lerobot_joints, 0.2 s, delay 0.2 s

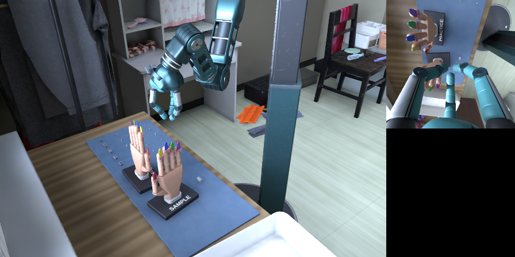R joints -76 26 118 -34 -112 -149, 235 387 261, 1 2 -100, -92 -40 -2, 11, tips 0 -14 153, 12 7 152, -12 7 152. Torso joints 755. Base. Camera -41 1267 783, 19 -82 -53, -98 -20 -4
{"j1.pos": -76.1, "j2.pos": 26.4, "j3.pos": 117.5, "j4.pos": -33.7, "j5.pos": -111.6, "j6.pos": -148.8, "grip.pos": 8, "thumb_x.pos": 0.0, "thumb_y.pos": -14.4, "thumb_z.pos": 152.8, "index_x.pos": 12.2, "index_y.pos": 7.0, "index_z.pos": 152.1, "middle_x.pos": -11.7, "middle_y.pos": 6.7, "middle_z.pos": 152.0, "t1.pos": 755.0, "forward.pos": 0.0, "left.pos": 0.0, "turn_left.pos": 0.0}

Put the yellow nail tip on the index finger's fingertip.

{"j1.pos": -76.0, "j2.pos": 26.5, "j3.pos": 116.3, "j4.pos": -33.5, "j5.pos": -111.7, "j6.pos": -148.6, "grip.pos": 8, "thumb_x.pos": 0.0, "thumb_y.pos": -14.3, "thumb_z.pos": 152.9, "index_x.pos": 12.1, "index_y.pos": 7.3, "index_z.pos": 152.0, "middle_x.pos": -11.7, "middle_y.pos": 6.5, "middle_z.pos": 152.3, "t1.pos": 755.0, "forward.pos": -0.1, "left.pos": 0.0, "turn_left.pos": 0.0}
